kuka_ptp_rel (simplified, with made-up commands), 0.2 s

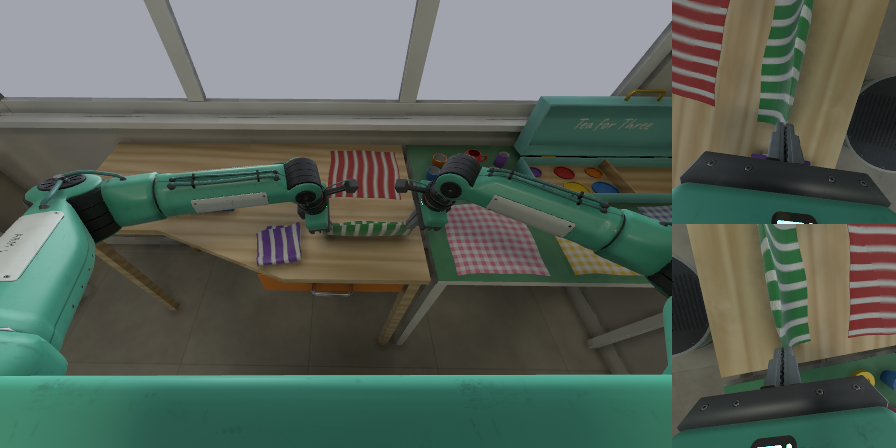R joints 61 50 -75 109 67 -73 -36, 571 -203 828, 19 20 -96, 98 4 20, 2. L joints 73 28 -90 104 64 -71 -11, 566 21 828, 20 -21 -96, -98 -3 -20, 3. Torso joints 611. Base. Head 0 52. Camera 131 -1 1395, 61 0 -79, 0 -100 0

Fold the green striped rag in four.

R: PTP_REL {A1 -1.92, A2 1.37, A3 -0.58, A4 3.09, A5 -5.13, A6 2.55, A7 2.52}
R: GRIP(0.0)
L: PTP_REL {A1 -1.15, A2 0.66, A3 -1.26, A4 2.99, A5 -5.93, A6 0.69, A7 3.39}
L: GRIP(4.2)
